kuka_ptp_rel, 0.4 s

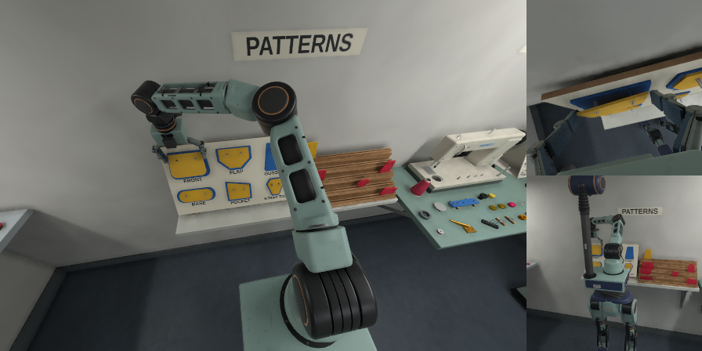R joints 1 61 73 73 -68 79 68, 574 339 286, 21 0 -98, 0 -100 0, 138. Torso joints 437. Base. Head -10 48. Camera -3 121 772, 66 -12 -74, -18 -98 0

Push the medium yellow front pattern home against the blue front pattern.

PTP_REL {A1 1.55, A2 -1.37, A3 2.18, A4 4.35, A5 0.01, A6 0.52, A7 3.12}
SET_torso({t1 0.9})
